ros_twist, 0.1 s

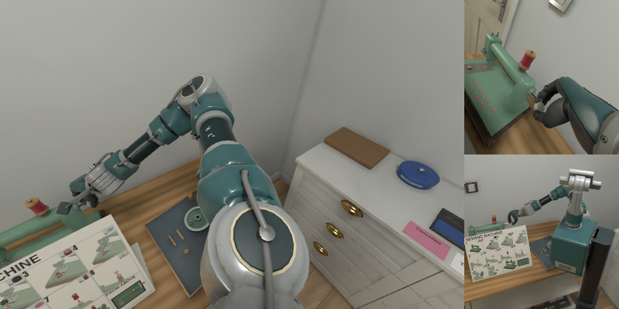R 587 -364 204, 24 2 -97, 93 -27 23, 15, tips 15 31 124, 24 59 126, 6 63 125, -10 43 56, -22 42 51. Base. Head -80 43. Camera 67 -88 752, 13 -72 -68, -99 -17 0

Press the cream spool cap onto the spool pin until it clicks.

twist: {linear: {x: 0.134, y: 0.040, z: 0.131}, angular: {x: 0.05, y: 0.09, z: -0.67}}
gripper: {position: 0.000}
thumb: {thumb_x: 0.000, thumb_y: 0.000, thumb_z: 0.000}
index: {index_x: 0.000, index_y: 0.000, index_z: 0.000}
middle: {middle_x: 0.000, middle_y: 0.000, middle_z: 0.000}
ring: {ring_x: 0.000, ring_y: 0.000, ring_z: 0.000}
little: {little_x: 0.000, little_y: 0.000, little_z: 0.000}
cmd_vel: {linear: {x: 0.000, y: 0.000}, angular: {z: 0.00}}
head: {pan: 0.00, tilt: 0.00}
